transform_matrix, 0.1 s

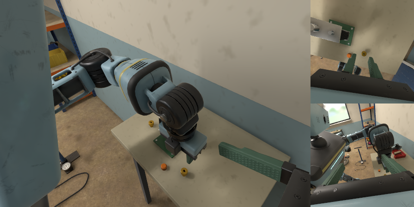R 390 -139 325, -20 94 -29, 98 21 0, 110. L 489 5 105, 12 2 -99, 20 -98 0, 36. Base. Camera 303 -190 541, 37 65 -67, 84 -54 -7
right matrix: -0.058 0.978 -0.201 0.390 0.282 0.209 0.936 -0.139 0.958 -0.003 -0.288 0.325; gripper: 0.110
left matrix: 0.971 0.204 0.122 0.489 0.202 -0.979 0.024 0.005 0.124 0.001 -0.992 0.105; gripper: 0.036
base: 0.000 0.000 0.000

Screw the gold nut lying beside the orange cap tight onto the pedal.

right matrix: -0.058 0.978 -0.201 0.390 0.281 0.209 0.937 -0.139 0.958 -0.002 -0.287 0.325
left matrix: 0.976 0.213 0.034 0.487 0.213 -0.977 0.008 -0.003 0.035 0.000 -0.999 0.074
